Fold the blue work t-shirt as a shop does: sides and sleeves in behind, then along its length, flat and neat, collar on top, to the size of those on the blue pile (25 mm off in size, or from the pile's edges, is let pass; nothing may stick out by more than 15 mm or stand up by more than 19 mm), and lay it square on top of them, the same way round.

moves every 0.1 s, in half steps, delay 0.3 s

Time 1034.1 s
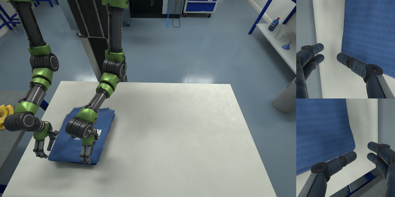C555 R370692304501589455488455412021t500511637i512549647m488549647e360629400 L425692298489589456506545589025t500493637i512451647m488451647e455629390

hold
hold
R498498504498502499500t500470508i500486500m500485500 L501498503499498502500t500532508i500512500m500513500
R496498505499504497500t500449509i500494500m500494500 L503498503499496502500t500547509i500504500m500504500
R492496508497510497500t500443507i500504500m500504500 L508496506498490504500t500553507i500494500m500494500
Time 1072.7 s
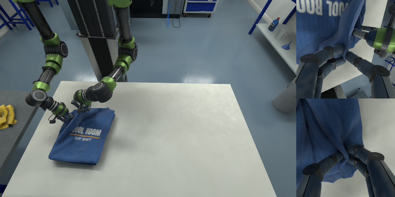C555 R372704352495600501401495510000t500489646i512506648m488505648e356636439 L404672355453588505412453509000t500508643i512489645m488494645e468636433

R501482503499500493500m500485493 L508496497
R502478501499500491500 L510496498
R504476502498500488500 L512496498499500502500
R504478500498500488500 L512496497501500503500
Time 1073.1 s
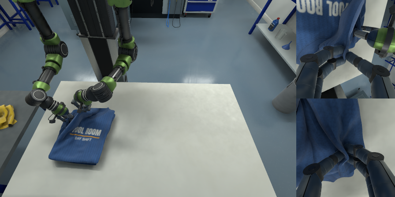C555 R372703352496600500401496510000t500490646i512505647m488505648e356636440 L404672355453588505412453509000t500508643i512489645m488494645e468636433

R508480501499500487500 L512496497
R511482500499500487500 L513496495501500503500
R518484499499500487500 L511496496
R522486499497500486500 L510496498499500502500
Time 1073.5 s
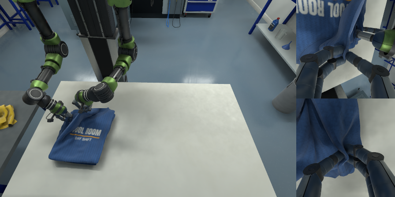C555 R373700352501600500401501510000t500490646i512505647m488505648e356636440 L406671354452588505413452509000t500508644i512489645m488494646e468636433

R525490498497500486500 L507496499499500502500
R525494498497500486500
R525498498499500487500 L504498500
R525502498500500489500
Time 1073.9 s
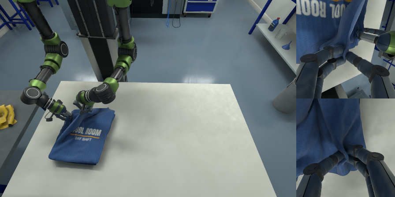C555 R375697352508600499401508510000t500490646i512505647m488505648e356636440 L408671353451587505413451509000t500508644i512489645m488494646e468636433

R523506497499500491500
R523508497499500491500
R521508496499500493500
R519508497499500493500
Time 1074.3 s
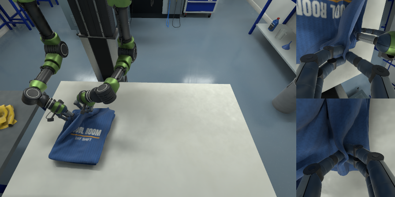C555 R379697351515599499402515510000t500490646i512505647m488505648e356636440 L408670353451587505414450509000t500508644i512489645m488494646e468636433

R514508497
R509506499
R506504501499500497500
hold
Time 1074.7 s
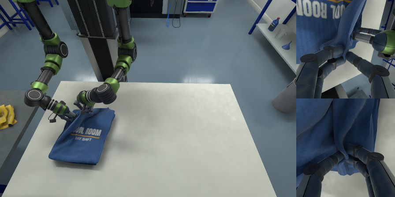C555 R383698350519598498402519510000t500490646i512505647m488505648e356636439 L408670352451587505414450509000t500508644i512489645m488494646e468636433

R501500503
hold
hold
hold
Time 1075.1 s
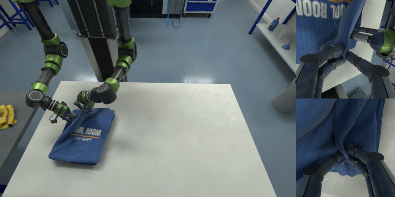C555 R384699350521598498403521510000t500490646i512505647m488505648e356636438 L408670352451587505414450509000t500508644i512489645m488494646e468636433

R500500500
R500504500501500503500
R500508500500500504500
R500512500499500506500
R499514502499500506500
R499516502501500507500
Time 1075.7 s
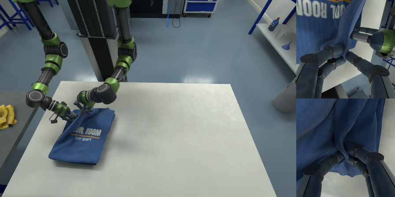C555 R384699350521598498403521510000t500490646i512505647m488505648e356636438 L408670352451587505414450509000t500508644i512489645m488494646e468636433

R499516502501500507500
R498516499501500507500
R498514499
R500510500500500504500
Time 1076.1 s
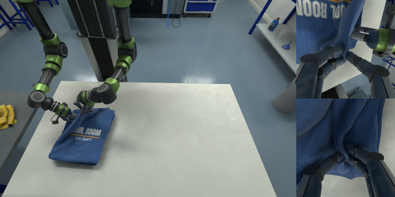C555 R384702350517599498402517510000t500490646i512505647m488505648e356636438 L408670352451587505414450509000t500508644i512489645m488494646e468636433

hold
hold
R499500502
hold
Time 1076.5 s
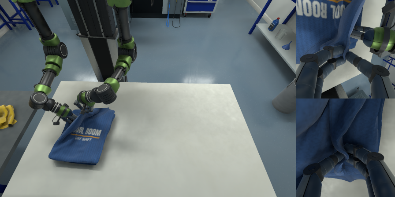C555 R383704350514599499402514510000t500490646i512505647m488505648e356636437 L408670352451587505414450509000t500508644i512489645m488494646e468636433

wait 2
Rt500502498
Rt500494499
Rt500491500
Rt500490501
Rt500489501
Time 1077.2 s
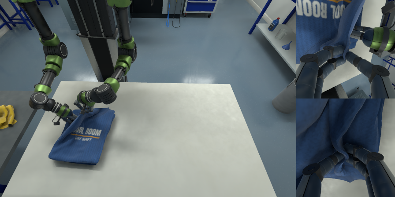C555 R383704350514599499401514510000t500488646i512504647m488503647e356636437 L408670352451587505414450509000t500508644i512489645m488494646e468636433

Rt500489500m500495497
Rt500490500
Rt500489500
Rt500489499
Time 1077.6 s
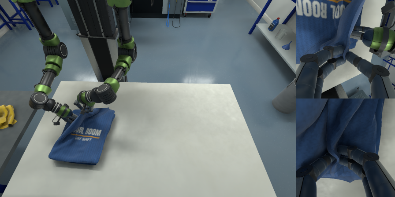C555 R383704350514599499401514510001t500474647i512493642m488491642e356636437 L408670352451587505414450509000t500508644i512489645m488494646e468636433

Rt500489499
Rt500490498
Rt500493499
hold
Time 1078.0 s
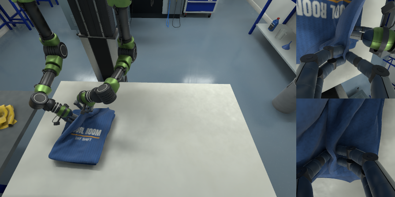C555 R383704350514599499401514510012t500461647i512491641m488490641e356636437 L408670352451587505414450509000t500508644i512489645m488494646e468636433

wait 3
R504500502
R508500501499500497500
R513500501
R515500500498500495500
